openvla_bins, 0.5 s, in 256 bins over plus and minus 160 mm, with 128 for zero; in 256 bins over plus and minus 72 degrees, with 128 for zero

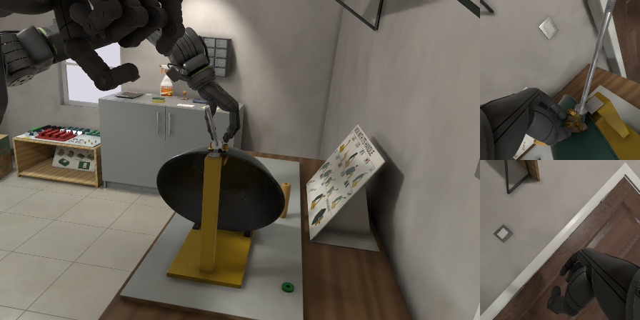R -63 -66 258, 57 80 18, 81 -51 -30, 11, tips 14 23 91, 14 56 92, 5 36 62, -8 34 55, -17 33 50. L -43 -53 786, -9 94 33, -98 -15 15, 12, tips 12 -27 105, 17 -53 106, 4 -49 105, -10 -49 102, -23 -50 92. Base. Camera 538, 8 -94 -33

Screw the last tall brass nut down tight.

128 128 127 128 128 128 34 128 128 128 128 128 128 128 128 128 128 128 128 128 128 128 126 134 130 132 87 113 40 128 128 128 128 128 128 128 128 128 128 128 128 128 128 128 128 128 128
